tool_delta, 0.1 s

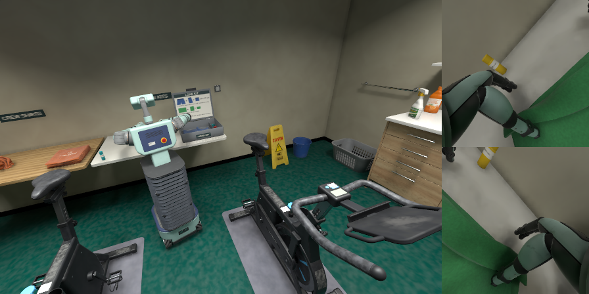R -735 796 2022, -4 99 13, -30 -14 95, 80, tips 12 -7 104, 18 85 105, 3 85 105. L -929 796 1975, -3 99 13, 30 13 -94, 78, tips 13 7 104, 17 -82 106, 3 -85 105. Base. Camera 822, -4 46 89, 100 8 0

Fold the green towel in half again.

R500510501500500500499t501501500i500500500m500500500 L500490501500500500500t500500500i500497499m500500500 B500500500
